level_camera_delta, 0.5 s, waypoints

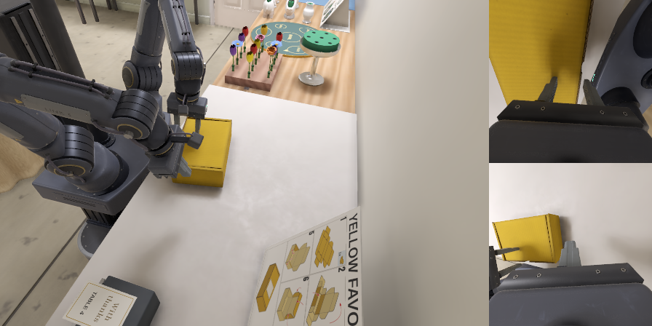R -116 528 457, 28 94 22, -8 25 -96, 0. L -149 597 692, -9 100 1, -99 -9 8, 51. Base. Camera 686, 4 73 68, 100 -6 0

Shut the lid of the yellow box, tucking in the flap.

R492497502496499502528 L501484503500500501482 B501500500
